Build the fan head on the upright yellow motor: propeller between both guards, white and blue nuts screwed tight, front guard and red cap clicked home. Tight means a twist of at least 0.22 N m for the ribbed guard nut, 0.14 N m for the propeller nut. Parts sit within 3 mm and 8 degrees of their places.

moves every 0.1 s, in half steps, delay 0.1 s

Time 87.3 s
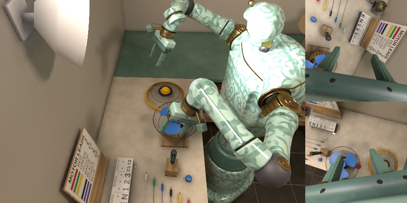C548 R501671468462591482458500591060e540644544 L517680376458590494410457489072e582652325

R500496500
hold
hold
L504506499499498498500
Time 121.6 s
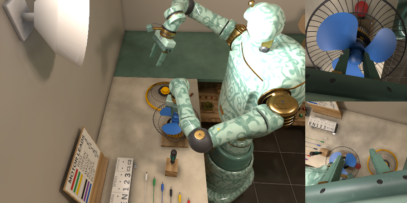C548 R502670468462591482458500591060e540644544 L530743444500600502593500463031e545689373

L494500500498610501500
L490500501498610501500
L488500502501608502500
L487500504501608502500
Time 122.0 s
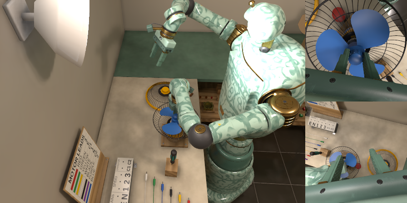C548 R502670468461591482458500591060e540644544 L531743443502600502537501407031e543682373

L485500505501610504500
L485500507501610504500
L484500509503610503500
L485500511503610503500
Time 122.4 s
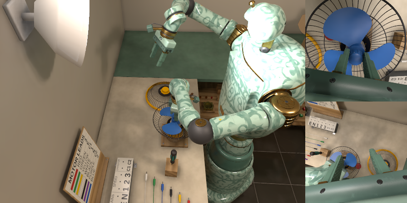C548 R502670467461591482458500591060e540644544 L531743442503600500449501414031e542673374

L485500513503610503500
L488500514505610503500
L488500516504610501500
L490500516504610501500e499488504
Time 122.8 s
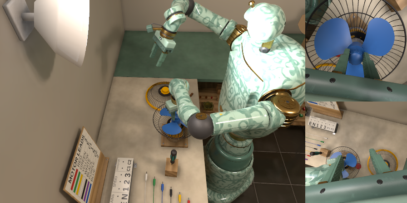C548 R502670467462591482458500591060e540644544 L530743442502600499405501469031e542668375

L493500517504610501500
L495500516504610499500
L497500518504610499500
L499500515504608499500
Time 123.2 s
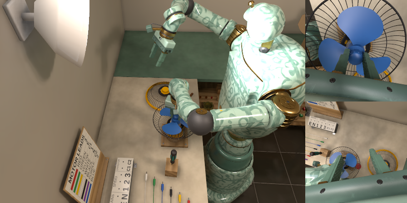C548 R501670468462591482458500591060e540644544 L529743442500600499417500556031e542663377

L500500515503610497500
L502500514501610497500
L504500511501608497500
L503500510499608498500
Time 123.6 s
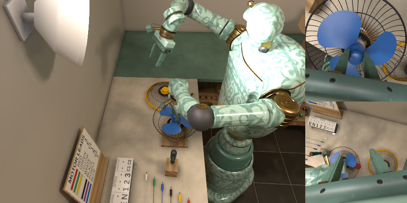C548 R501670468462591482458500591060e540644544 L528743443500600501474499597031e542660378

L504500507499610498500
L504500505499610498500
L503500503497610499500
L501500504498606501490
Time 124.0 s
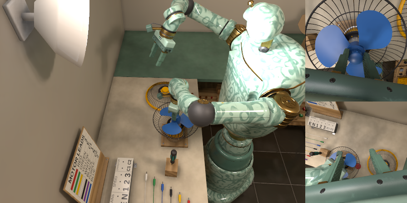C548 R501670468462591482458500591060e540644544 L529744444500600502551499586032e542657379

L501500502500566500490
L502500499500526500490
hold
hold
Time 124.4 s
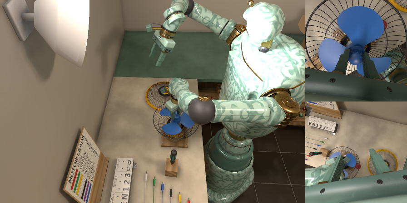C548 R501670468462591482458500591060e540644544 L529744444500600502580499560030e542655380

hold
hold
L499500498500504500520
hold
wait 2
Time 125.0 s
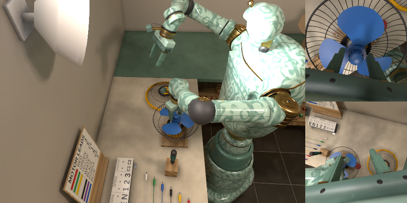C548 R501670468462591482458500591060e540644544 L529744444500600502581499559050e542655380

L502498499
hold
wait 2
R502506508 L499490498500498500500
R506516519 L499476496500492500500
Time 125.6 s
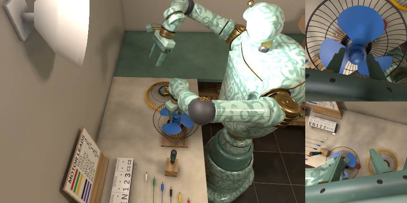C548 R501671468462591482458500591060e540644544 L529743444500600502581499559050e542655380

R509532535500498500500 L494456489499482503500
R513550548500496500500 L487440479500472506500
R520566557500494500500 L482430470503458510500
R523580558501494497500 L478428463503446510500
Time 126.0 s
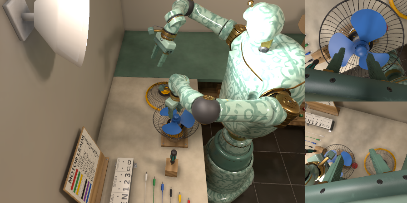C548 R503679477462590481456500590060e543649552 L526733440497600502570501571050e544649377

R525586557501494497500 L477434459506438511500
R526586555501494497500 L477440461506438511500
R526588555501494497500 L478444463506438511500
R528588554499492498500 L476446464508438512500
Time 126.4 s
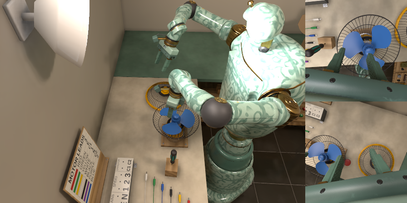C548 R508701491464591480452500587060e553664569 L520717431487599502525502597050e551639366

R527588552500492500500 L478450465510438512500
R527588550502492499500 L478452465512438511500
R525588551501492497500 L478452463514438512500
R525590551499494498500 L478452463514438512500
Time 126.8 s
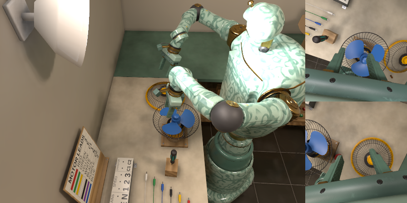C548 R514721502466591478446500584060e565673579 L515707423478597502478493597050e557636358

R527590550500494500500 L478452465514440512500
R526590548500494500500 L476450464516440512500
R523590547500494500500 L475450462518440511500
R523590545500494500500 L474448458521440512500
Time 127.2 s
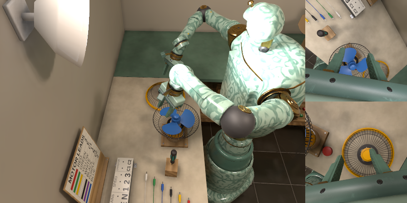C548 R518739512467591477443500582060e574677584 L511697416470595502443480580050e561634353

R520582542 L473446456521440512500
R517570534500496500500 L472442452522442510500
R512550524 L470446453520450510500
R506530513 L471454457518458509500
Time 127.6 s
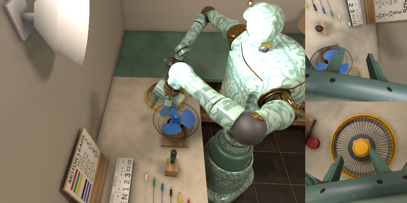C548 R522757521468592476440500580060e582680586 L504684404461592502416463539050e568632345

R504514505 L477468467513470506500
L484482478508482504500
R500500500 L494492489
hold
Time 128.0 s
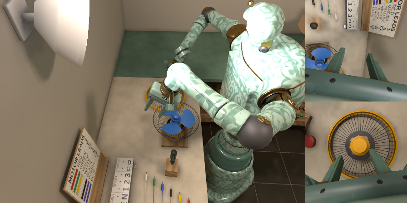C548 R522759522468592476440500580060e582680586 L500680399458591502412459523050e570633343

hold
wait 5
R494508502
R488518502
R481532500e473510488
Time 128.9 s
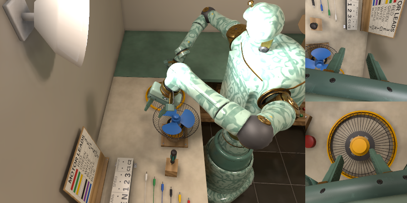C548 R522759522468592476440500580060e582681586 L500680399458591502412459523050e570632343

R478544497
R479542494500500500500 L500500500
R487534494
R494522495
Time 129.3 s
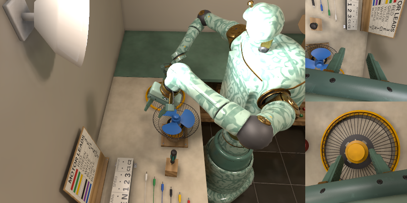C548 R517768521468592476440500580060e576684583 L500680399458591502412459523050e570633343

R497512497
hold
hold
R500500500
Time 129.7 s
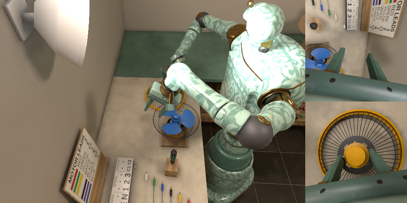C548 R516771520468592476440500580060e574686582 L500680399458591502412459523050e570633343

hold
R502500499500500500460
R502498499500500500460
R502500499500500500460
R500500500500500500490
R500500500500500500490
R500500500500500500490
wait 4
R502490499
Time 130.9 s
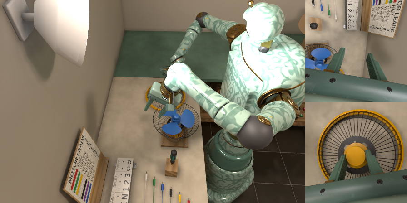C548 R516771520468592476440500580042e574686582 L500680399458591502412459523050e570633343

R506476498
R511450494
R517428493500498500500
R524412488500496500500
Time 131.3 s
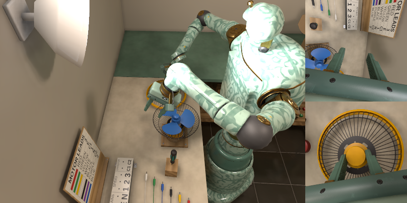C548 R518764519468592476440500580042e576684583 L500680399458591502412459523050e570633343

R529404485500496500500
R529400478500496500500
R528402474500494500500
R524402469500492500500
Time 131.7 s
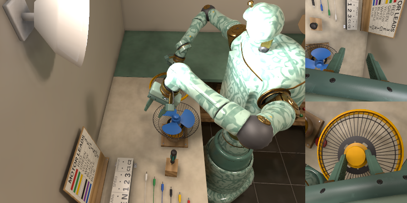C548 R524741515469592475437500578042e582676587 L500680399458591502412459523050e570633343

R522402464500492500500
R520406456500492500500
R517412448500492500500e457480484
R512418438500492500500e436474472
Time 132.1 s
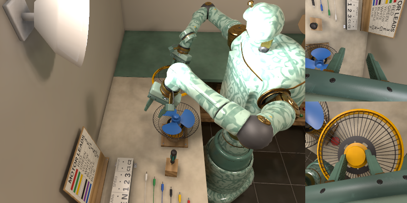C548 R529723507471592474433500574042e579673586 L500680399458591502412459523050e570633343

R508428426498492501500
R502444415498492501500
R500460408499490503500
R496478403501490502500
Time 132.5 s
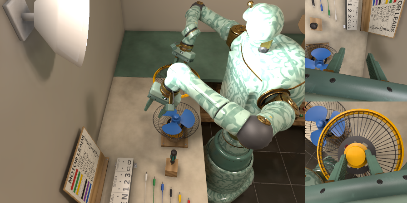C548 R530708488472592472428500569042e558667574 L500680399458591502412459523050e570633344

R495496399500492500500
R495514399498492501500
R496526401498492501500
R498534402498494501500
